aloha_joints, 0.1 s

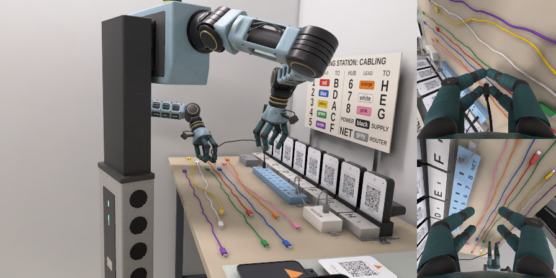R joints 40 76 -67 136 70 -70 -122, 312 -206 187, 0 21 -98, -100 0 0, 39, tips 19 -27 131, 19 27 131, -19 27 131, -19 -28 131. L joints -19 33 -21 117 58 -67 -68, 279 87 76, 0 -64 -77, 0 77 -64, 0, tips 19 6 128, 19 -7 127, -19 -11 130, -19 11 131. Torso joints 840. Base. Camera -514 -1036 407, 56 81 -18, 82 -57 3
[-0.337, 0.578, -0.375, 2.037, 1.011, -1.162, -1.188, 0.00, 0.019, 0.006, 0.128, 0.019, -0.007, 0.127, -0.019, -0.011, 0.130, -0.019, 0.011, 0.131, 0.697, 1.322, -1.162, 2.370, 1.219, -1.228, -2.129, 0.35, 0.019, -0.027, 0.131, 0.019, 0.027, 0.131, -0.019, 0.027, 0.131, -0.019, -0.028, 0.131, 0.840, 0.000, 0.000, 0.000]

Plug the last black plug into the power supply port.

[-0.327, 0.560, -0.394, 1.964, 1.014, -1.124, -1.241, 0.00, 0.019, -0.015, 0.115, 0.019, 0.023, 0.105, -0.019, 0.026, 0.105, -0.019, -0.026, 0.105, 0.696, 1.323, -1.162, 2.370, 1.218, -1.228, -2.129, 0.34, 0.019, -0.028, 0.131, 0.019, 0.027, 0.131, -0.019, 0.028, 0.131, -0.019, -0.028, 0.131, 0.840, 0.000, 0.000, -0.001]
